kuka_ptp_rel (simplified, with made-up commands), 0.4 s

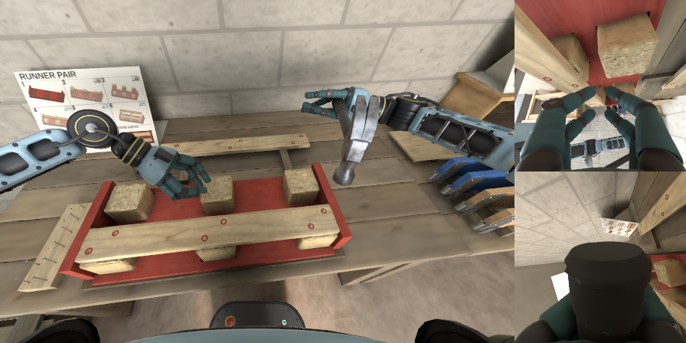R joints 94 58 -104 83 13 51 -85, 584 -144 258, 27 96 1, -31 10 -94, 0, tips 19 23 127, 19 33 141, -19 13 140, -19 -10 140. L joints 78 75 -78 121 -56 64 29, 390 141 141, -6 -70 -71, 99 -13 4, 12, tips 19 14 131, 19 -14 131, -19 -14 131, -19 14 131. Torso joints 630. Base. Head 0 50. Camera 131 0 513, 63 0 -77, 0 -100 0

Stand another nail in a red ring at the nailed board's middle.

R: PTP_REL {A1 0.17, A2 -0.21, A3 -0.01, A4 0.70, A5 -0.17, A6 -0.72, A7 0.23}
R: SET_middle({middle_x 0.0, middle_y -3.7, middle_z -1.3})
L: PTP_REL {A1 0.22, A2 0.60, A3 1.15, A4 -13.01, A5 -2.52, A6 14.39, A7 -13.01}
L: GRIP(11.9)
